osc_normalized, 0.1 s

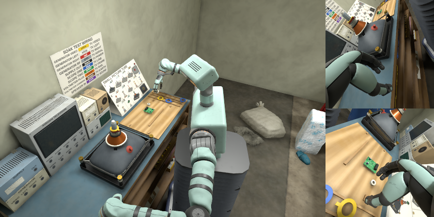R 386 -517 909, 0 1 -100, 45 89 1, 50, tips 13 8 104, 20 71 105, 6 70 105. L 378 464 953, -1 0 -100, -37 93 0, 36, tips 13 -15 104, 20 -63 106, 6 -64 105. Base. Camera 133 874 1868, 12 -77 -63, -99 -16 0

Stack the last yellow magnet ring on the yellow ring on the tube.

[-0.016, -0.067, -0.118, 0.000, 0.000, 0.000, -0.25, 0.000, 0.000, 0.000, 0.000, 0.000, 0.000, 0.000, 0.000, 0.000, 0.000, 0.000, 0.000, 0.000, 0.000, 0.000, 0.10, 0.000, 0.000, 0.000, 0.000, 0.000, 0.000, 0.000, 0.000, 0.000, 0.000, 0.000, 0.000]
